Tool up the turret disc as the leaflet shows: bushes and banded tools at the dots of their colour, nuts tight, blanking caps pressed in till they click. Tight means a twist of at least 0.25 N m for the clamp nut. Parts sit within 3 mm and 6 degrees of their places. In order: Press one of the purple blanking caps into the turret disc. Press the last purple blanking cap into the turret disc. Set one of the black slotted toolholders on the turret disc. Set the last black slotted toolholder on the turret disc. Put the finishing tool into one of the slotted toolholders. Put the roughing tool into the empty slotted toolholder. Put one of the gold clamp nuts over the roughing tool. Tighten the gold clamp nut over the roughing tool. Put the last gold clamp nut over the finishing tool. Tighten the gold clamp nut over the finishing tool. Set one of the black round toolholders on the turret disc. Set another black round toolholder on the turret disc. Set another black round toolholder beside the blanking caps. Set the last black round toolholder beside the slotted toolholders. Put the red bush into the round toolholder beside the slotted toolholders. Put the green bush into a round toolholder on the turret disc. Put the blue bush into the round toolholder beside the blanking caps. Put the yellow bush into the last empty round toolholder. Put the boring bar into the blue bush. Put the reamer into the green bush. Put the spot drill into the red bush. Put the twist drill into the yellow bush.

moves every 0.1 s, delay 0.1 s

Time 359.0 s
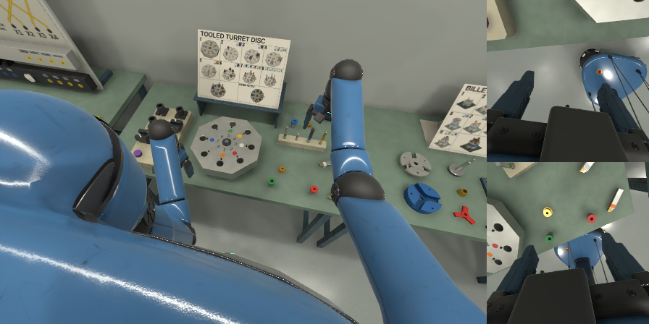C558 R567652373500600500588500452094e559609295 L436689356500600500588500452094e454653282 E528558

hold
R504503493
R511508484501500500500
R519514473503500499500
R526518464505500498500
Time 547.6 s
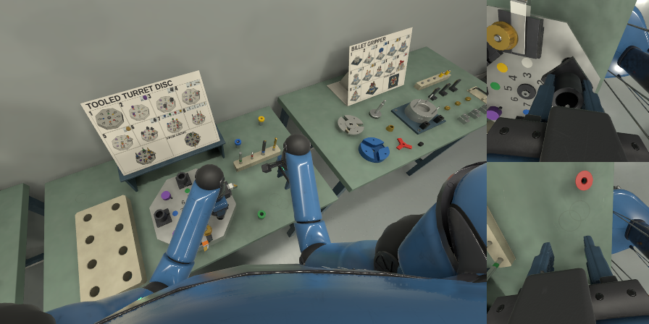C558 R539691344500600500543500410046e548654267 L477690317500600500543500410038e448654245 E489558

L500505498500501500500
L500512498
L500512498
L500509499
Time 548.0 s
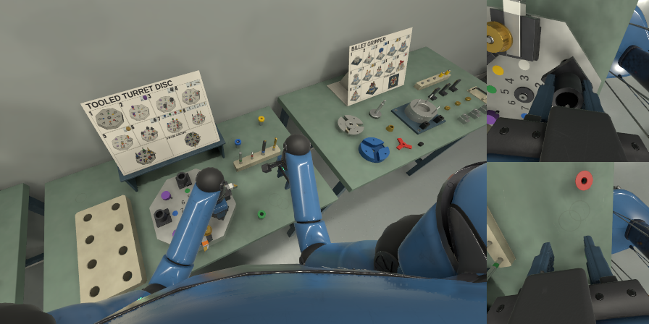C558 R539691344500600500543500410046e548654267 L477694316500600500542500409038e448654244 E489558

L500511499
L500515499
L500517500
L500515499
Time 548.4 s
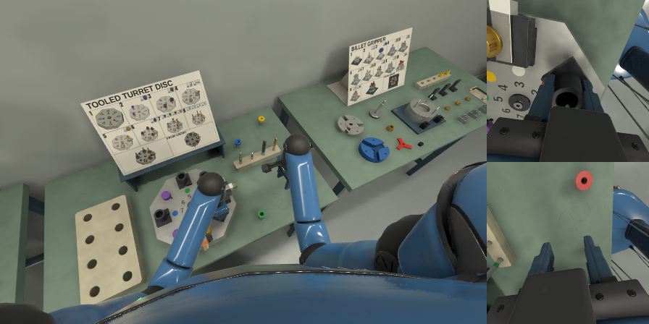C558 R539691344500600500543500410046e548654267 L477701316500600500542500409038e447654243 E489558

L500512499
L500508499
L500503499
hold
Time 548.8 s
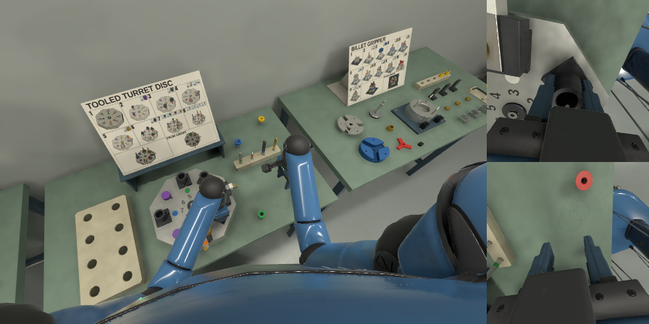C558 R539691344500600500543500410046e548654267 L477706316500600500542500409038e447654242 E489558

hold
R506506500502492500500 L500503499500500500514
R512512499504483499503 L500502500
R518518498506475498500
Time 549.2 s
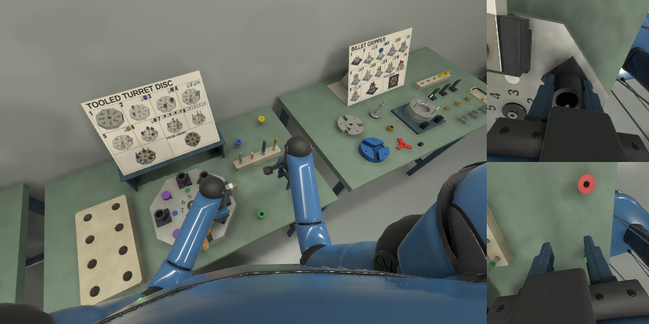C558 R541693344500600502551502414046e548654266 L477706316500600500542500409038e447654242 E489558

R523523499507469497505 L500501500
R525525499508466496500
R525525499508466495500 L500497500
R524524499508467493500 L500485499
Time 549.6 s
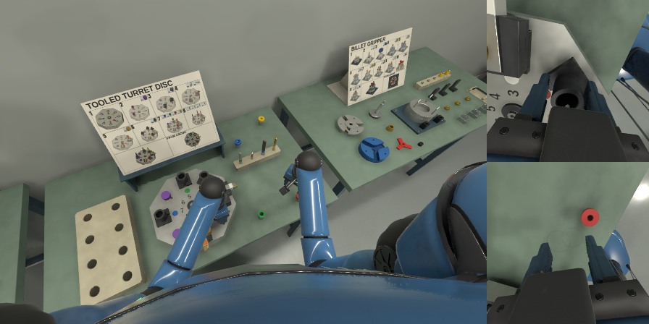C558 R550703343501599514585506447051e549654257 L477706316500600500542500409052e447654242 E489558

R523522499508469493500 L499473499
R518517498506475494500 L497463499502500500500
R512512499505483495503 L491459499503500499500
R506506500503492497500 L473466496505500499500
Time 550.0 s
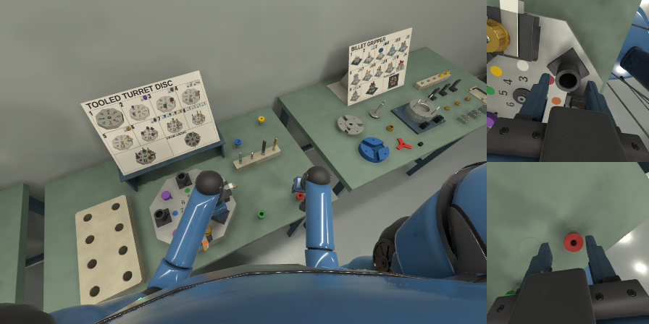C558 R559712343502597524599501487051e549654250 L476693316501600503542502409052e447654243 E489558

L454476492507500499500
L443489489
R499499499500500500500 L439499487500499502500
L439504487
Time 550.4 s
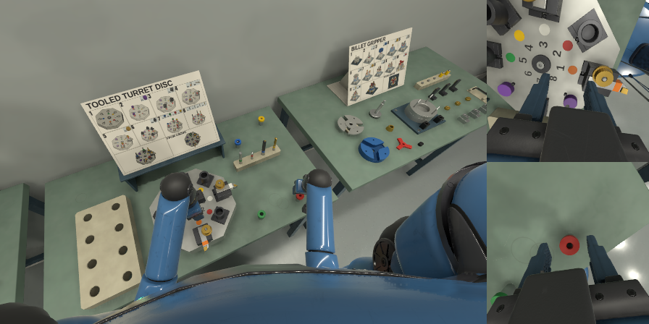C558 R560713343502597526600500492054e548654249 L455684312502600509542508410052e444654234 E489558

L440505488499499503500
L440506487498499503500
L440506486497500502500
L439506486497500502500
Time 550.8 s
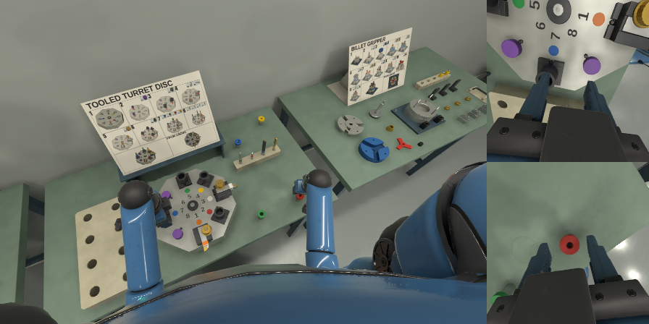C558 R560713343502597526600500492054e548654248 L429686307500600507543506410052e444654229 E489558

L438506487
L439506487498499501500
L440505487497499501500
L441505487496500500500
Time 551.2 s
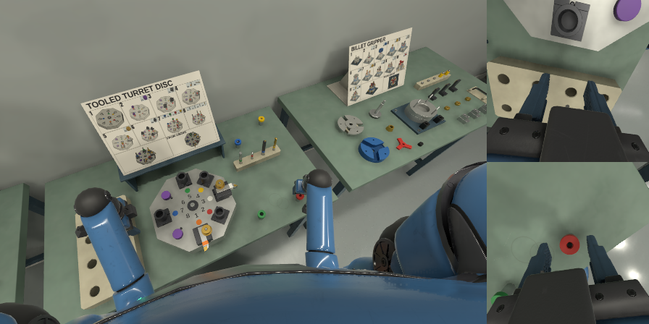C558 R560713343502597526600500492054e548654248 L402689301499600504544504410052e444654233 E489558

L445505487497500499500
L456504489
L468503493
L483501496499500501500
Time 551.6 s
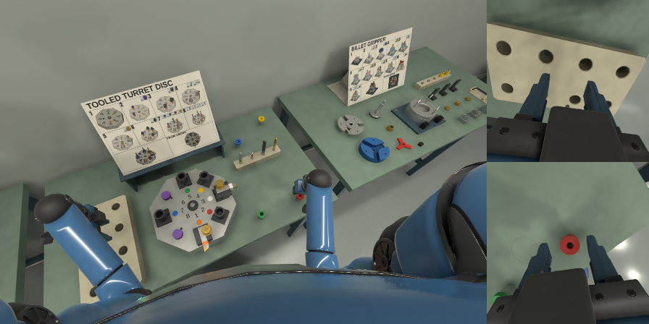C558 R560713343502597526600500492054e549654248 L381691296501600501544501410052e436654241 E489558

hold
hold
hold
hold
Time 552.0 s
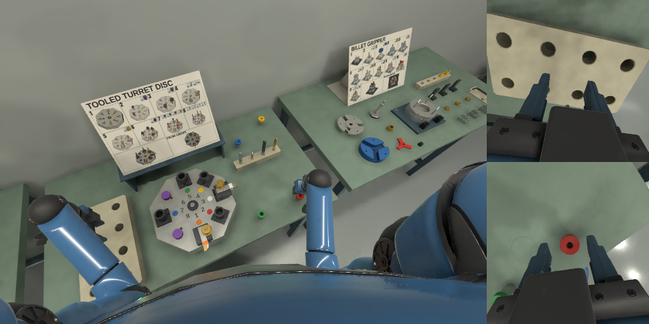C558 R560713343502597526600500492054e548654248 L378691296500600500544500410052e434654243 E489558

hold
hold
L499500501
hold
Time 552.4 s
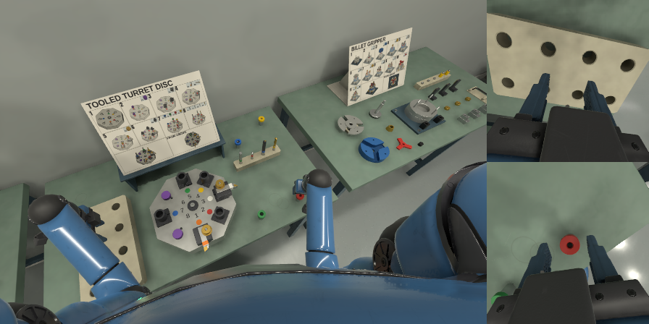C558 R560713343502597526600500492054e548654248 L378691296500600500544500410052e434654243 E489558

L500500500
hold
hold
R500509500
R501517501
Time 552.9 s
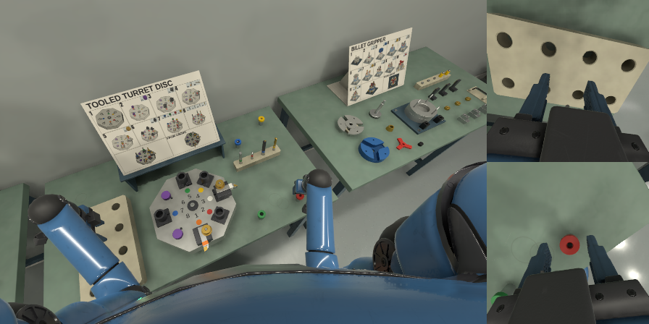C558 R560713343502597526600500492054e548654248 L378691296500600500544500410052e434654243 E489558

R501517501
R500514500
R500508500
hold
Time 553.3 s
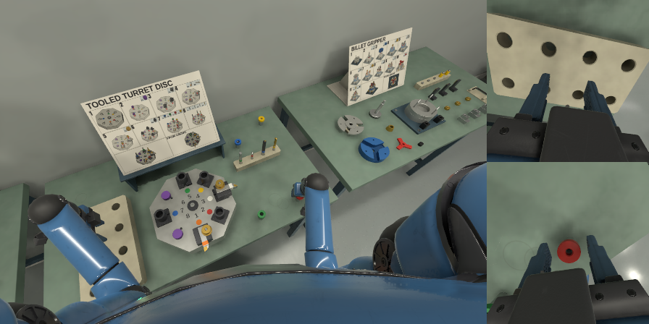C558 R560721343502597526600500492054e548654249 L378691296500600500544500410052e434653243 E489558

hold
R500499499500500500469
hold
hold
R500500500
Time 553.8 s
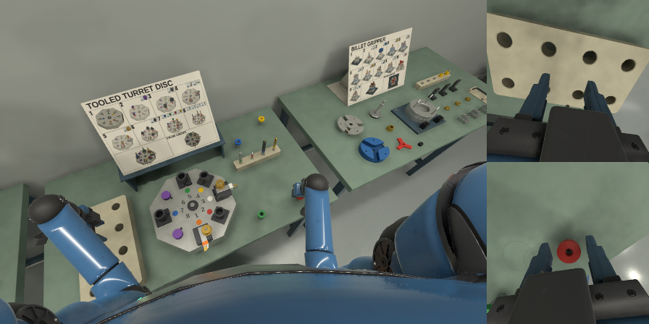C558 R561721343502597526600500492044e548654249 L378691296500600500544500410052e434654243 E489558

hold
hold
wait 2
R496488499
R490476497
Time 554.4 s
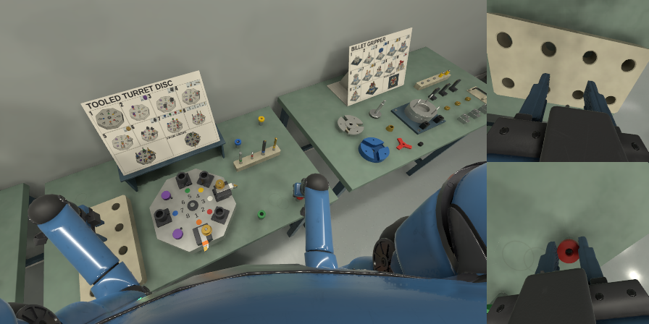C558 R560720343502597526600500492031e548654249 L378691296500600500544500410052e434653243 E489558

R476470493
R461469488
R453472485
R450475485
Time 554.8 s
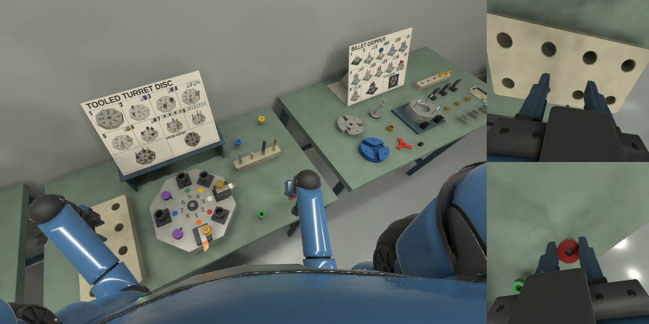C558 R547707339503596526600499492031e549654245 L378691296500600500544500410052e434653243 E489558

R449478485
R449478485
R449478485
R448478485
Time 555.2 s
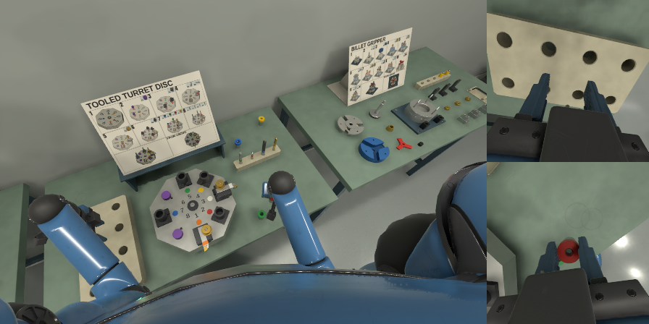C558 R525697332503596526600499492031e553654243 L378691296500600500544500410052e434653243 E489558

R448478484
R448478484
R448478484
R448479484
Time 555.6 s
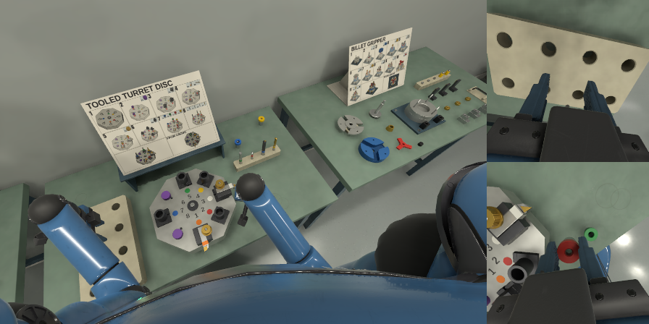C558 R502687325503596526600499492031e552654251 L378691296500600500544500410052e434654243 E489558

R449482485
R451487486
R463497489
R477506493
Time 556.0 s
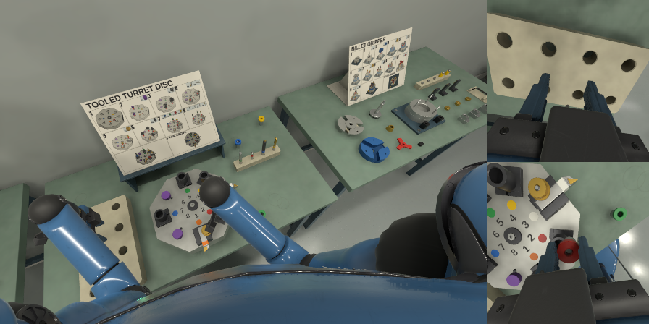C558 R481681319503596526600500492031e542654260 L378691296500600500544500410052e434653243 E489558

R490506497
R498501499
hold
hold
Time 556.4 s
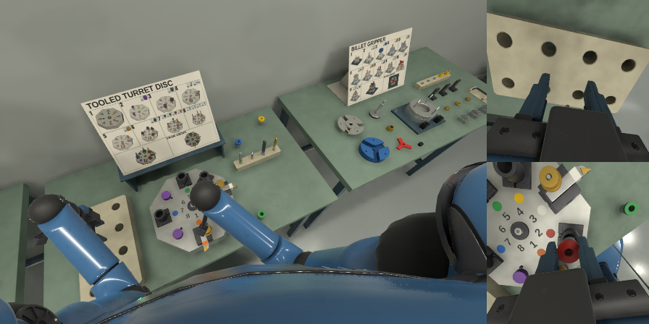C558 R477683318502597526600500492031e539654262 L378691296500600500544500410052e434654243 E489558

R500507501
R500514501
R500514500
R501512500
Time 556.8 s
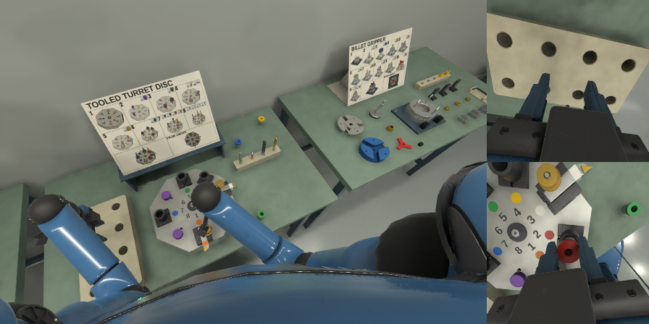C558 R477687318502597526600500492031e540654261 L378691296500600500544500410052e434653243 E489558

R501514500
R500517500
R500516500
R501512500
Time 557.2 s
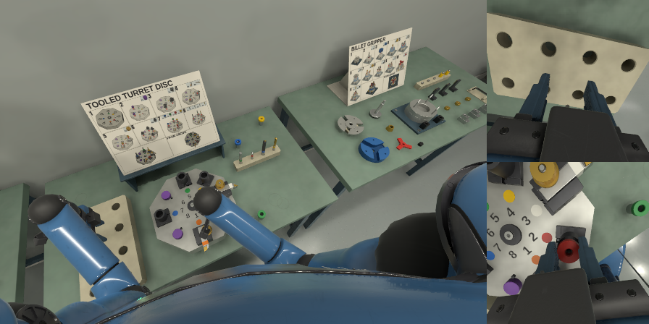C558 R477694318502597526600500492031e541654260 L378691296500600500544500410052e434654243 E489558

R501506500
hold
hold
R501502500500500500516
hold
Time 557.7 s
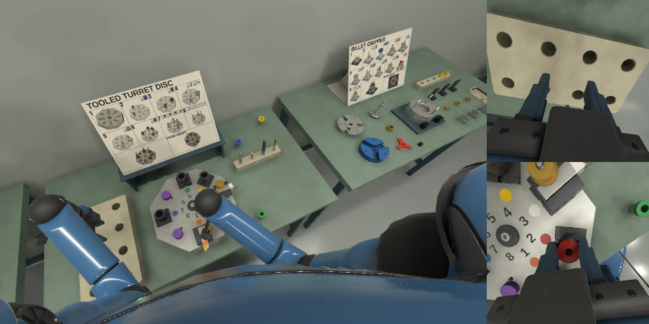C558 R477696318502596526600500492031e542654260 L378691296500600500544500410052e434654243 E489558

R501501500
R500500500
R500498500
R500496500
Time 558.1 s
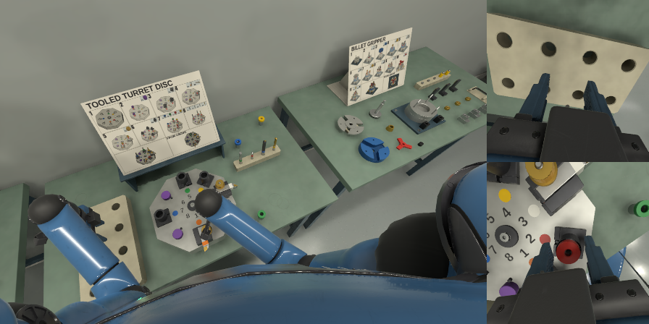C558 R477696318502597526600500492047e542654260 L378691296500600500544500410052e434653243 E489558

R501486500
R506477500499500500500
R525481502496500500503
R545491505494500500504
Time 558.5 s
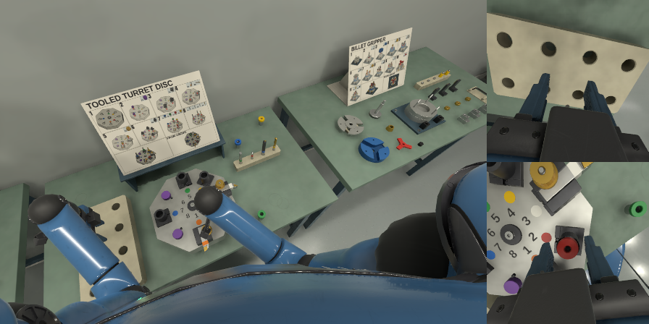C558 R478690318502597526600500492047e541654260 L378691296500600500544500410052e434654243 E489558

R554502506493500500500
R555511505493500500505
R553521504493500500500
R547529504492500501500
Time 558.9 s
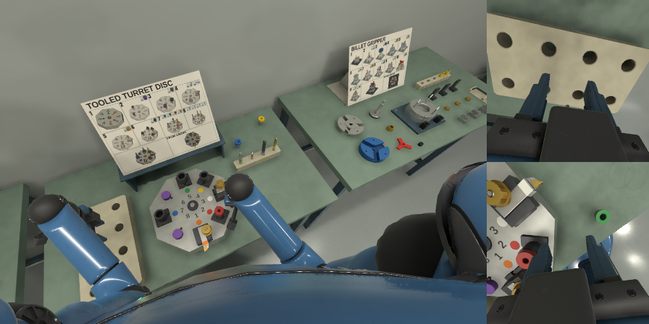C558 R500691320501599515600500492052e550654254 L378691296500600500544500410052e434653243 E489558

R536539502492500500500
R524544501493500500500
R513538500494500500500
R506527500496500500500
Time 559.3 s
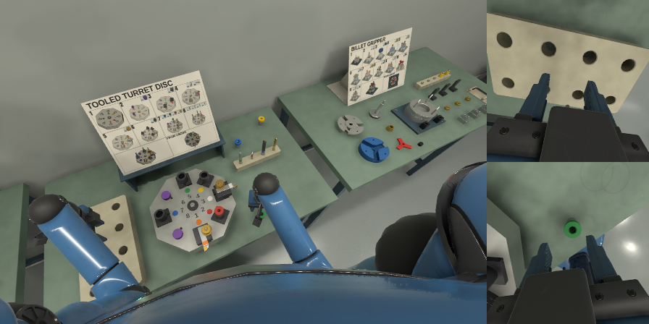C558 R515704321500600505600500492052e553654248 L378691296500600500544500410052e434654243 E489558

R502514500
hold
hold
hold
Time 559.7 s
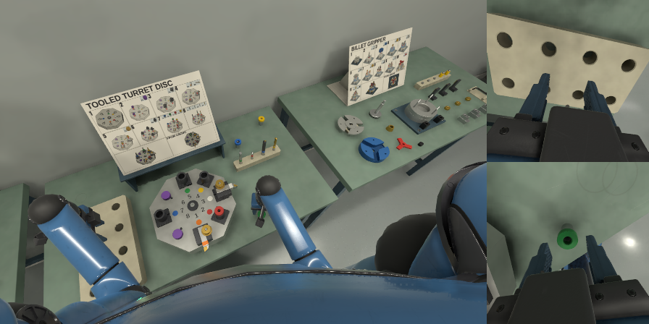C558 R518714321500600500600500492052e552654249 L378691296500600500544500410052e434653243 E489558

R499508500
R499517500
R500517500
R500512500
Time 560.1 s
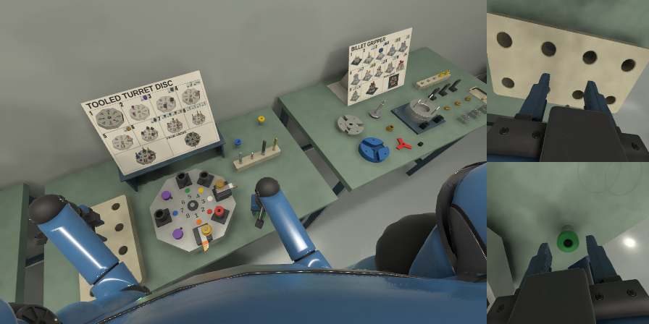C558 R518718321500600500600500492052e552654249 L378691296500600500544500410052e434654243 E489558

R500506500
R500502500
hold
R500500500500500500470
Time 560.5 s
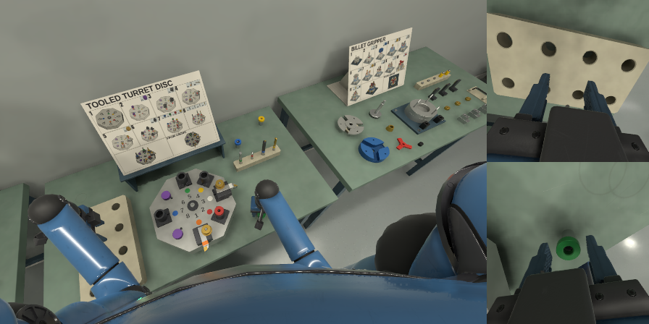C558 R518721321500600500600500492052e552654249 L378691296500600500544500410052e434654243 E489558

hold
hold
hold
hold
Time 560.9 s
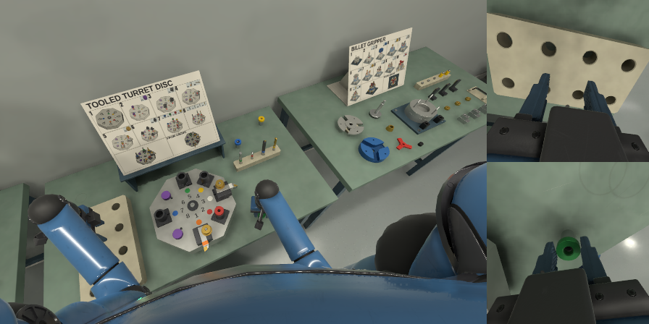C558 R518721321500600500600500492036e552654249 L378691296500600500544500410052e434654243 E489558

hold
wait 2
R500485500
R500468500
R499453500
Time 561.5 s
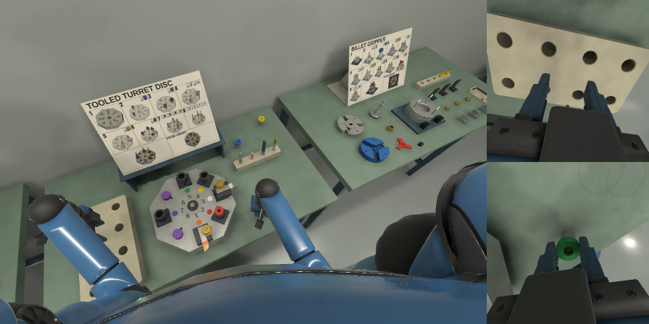C558 R518717321500600500600500492033e552654249 L378691296500600500544500410052e434653243 E489558

R498445501
R491442504502500501500
R480445509505500502500
R466455515507500504500
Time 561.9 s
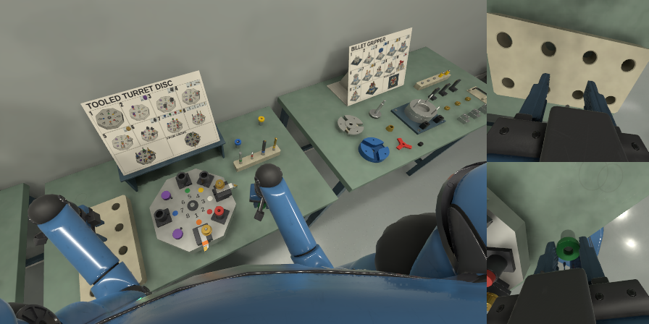C558 R515693323499600503600502492033e551654251 L378691296500600500544500410052e434654243 E489558

R454467520507500505500
R447481522504500504500
R444491522500500502500
R443495522497500500500
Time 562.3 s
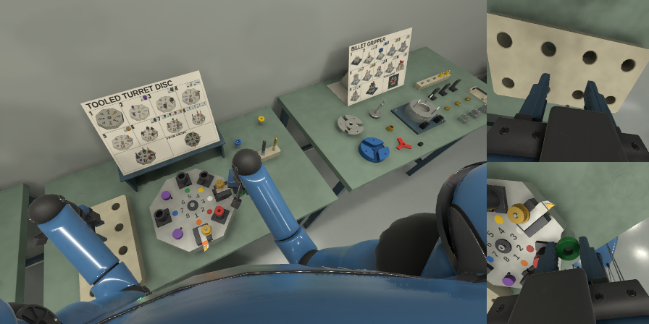C558 R494681331493599510599507492033e543654263 L378691296500600500544500410052e434653243 E489558

R444496521495500498500
R444496521494500496500
R444496521494500495500
R444496521496500497500
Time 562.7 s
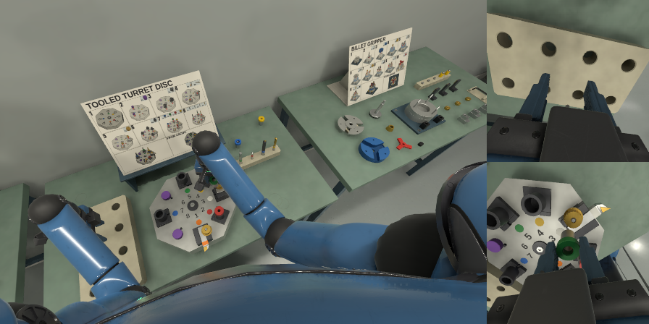C558 R469679341499600502600502492033e525647282 L378691296500600500544500410052e434653243 E489558

R444497522
R446500522
R450504520
R462509515
